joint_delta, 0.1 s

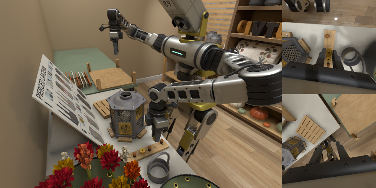R joints 127 81 -95 119 -68 114 -108, 307 -350 313, 0 0 -100, -48 -88 0, 45. L joints 103 51 -120 121 -94 69 57, 364 200 78, 1 0 -100, 22 98 0, 22. Torso joints 423. Base. Camera 654 588 546, -43 -76 -48, -87 49 0

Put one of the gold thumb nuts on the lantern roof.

R499501500501499499500500 L585515533516595566476492
